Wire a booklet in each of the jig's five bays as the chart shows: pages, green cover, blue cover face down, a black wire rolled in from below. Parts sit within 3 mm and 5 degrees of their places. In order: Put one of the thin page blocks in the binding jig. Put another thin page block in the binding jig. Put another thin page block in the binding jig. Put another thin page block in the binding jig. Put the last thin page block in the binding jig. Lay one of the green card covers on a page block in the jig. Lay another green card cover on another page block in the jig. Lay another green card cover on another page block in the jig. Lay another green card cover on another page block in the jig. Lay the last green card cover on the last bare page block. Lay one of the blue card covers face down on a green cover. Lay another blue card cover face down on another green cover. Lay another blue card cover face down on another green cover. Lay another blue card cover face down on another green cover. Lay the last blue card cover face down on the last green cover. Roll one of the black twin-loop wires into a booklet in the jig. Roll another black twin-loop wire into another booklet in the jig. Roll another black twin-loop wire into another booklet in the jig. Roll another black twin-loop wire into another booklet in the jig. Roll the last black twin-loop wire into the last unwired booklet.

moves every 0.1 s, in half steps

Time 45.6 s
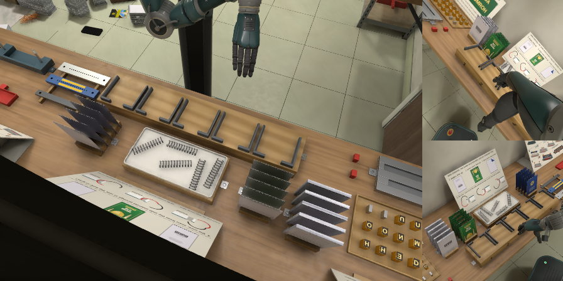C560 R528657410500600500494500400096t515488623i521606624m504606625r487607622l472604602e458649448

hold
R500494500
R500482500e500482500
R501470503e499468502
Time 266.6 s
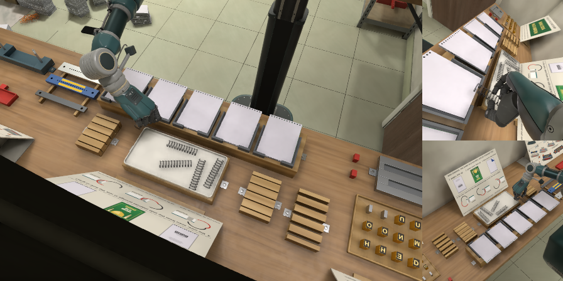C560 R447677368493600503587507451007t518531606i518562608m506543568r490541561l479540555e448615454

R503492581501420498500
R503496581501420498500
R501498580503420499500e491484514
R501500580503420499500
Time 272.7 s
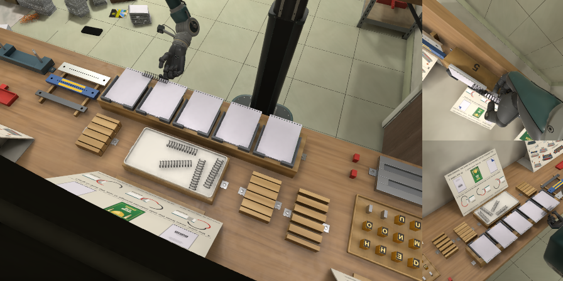C560 R451683421465465413489594467012t517528606i517566608m506543574r490540566l479539559e445606496

hold
R500500500
R497500496500502500500
R496500489501502503500
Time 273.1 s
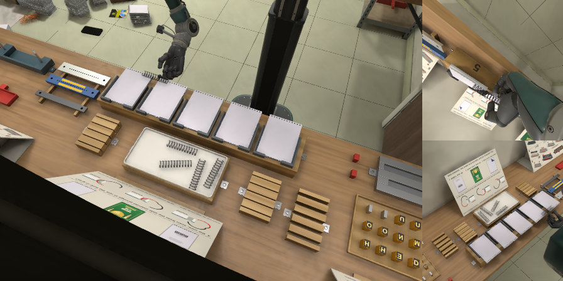C560 R451683421465465413488594467012t517528606i517566608m506543574r490540566l479539559e445606496

R493500481501502503500
R491502478501502503500
R492502480
R496500485
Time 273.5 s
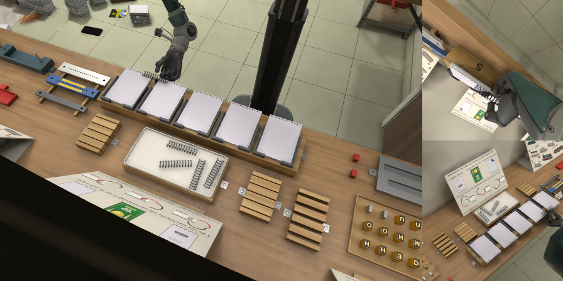C560 R448683416464465413486594468012t517528606i517566608m506543574r490540566l479539559e445607494

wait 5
R504498502
hold
hold
hold
Rt501504500i501495500
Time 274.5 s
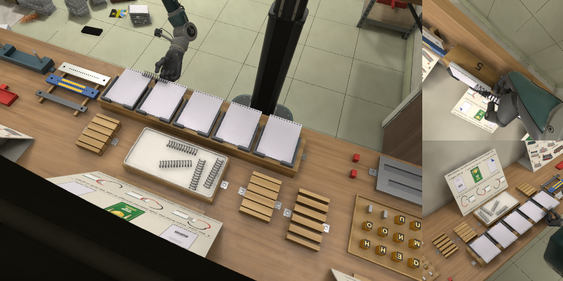C560 R448683416464465413486594468012t517528606i517566608m506543574r490540566l479539559e445607494

hold
Rt501504500
Ri500495500
Rt500502500i500495500
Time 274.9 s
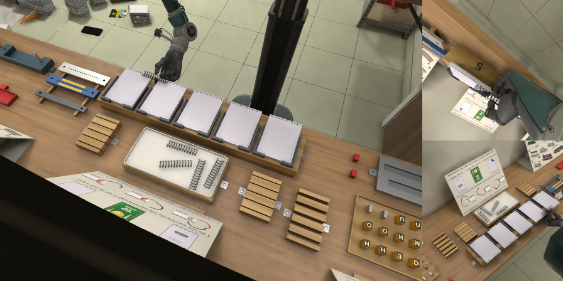C560 R448683416464465413486594468006t518532606i518562608m506543574r490540566l479539559e445607494

Rt500502500i500495500
Rt500503500i501495500
Rt500499500i500499500
Rt500501499i500498498m500500498r500500498l500500499
